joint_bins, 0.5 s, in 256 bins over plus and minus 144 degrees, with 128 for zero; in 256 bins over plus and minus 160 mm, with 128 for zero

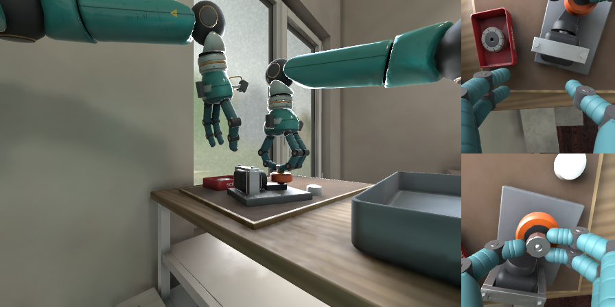R joints 125 40 -66 69 90 -101 -167, 616 -49 71, 0 -1 -100, -72 -70 1, 19, tips 0 -21 130, 12 17 131, -12 14 131. L joints 139 62 -80 102 -84 84 -72, 574 84 141, 29 -9 -95, -77 -61 -17, 64, tips 0 41 146, 12 -40 146, -12 -41 147. Torso joints 255. Base. Head 8 0. Camera 173 12 114, 99 14 0, 14 -99 0

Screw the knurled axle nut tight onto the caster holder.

128 128 128 128 128 128 171 1 128 136 124 128 121 125 128 126 125 128 128 128 128 128 128 128 130 128 128 128 128 128 128 128 128 128 128 128 128 128 128 128
